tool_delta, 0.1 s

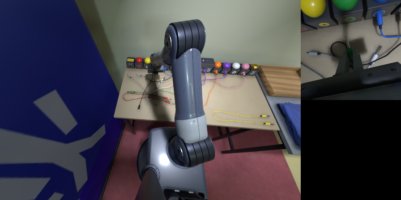R 34 668 592, -3 94 35, 100 1 5, 12. Base. Head 5 62. Camera 729, 0 88 47, 100 0 0

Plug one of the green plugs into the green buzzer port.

R515510522495500512488 B500500500
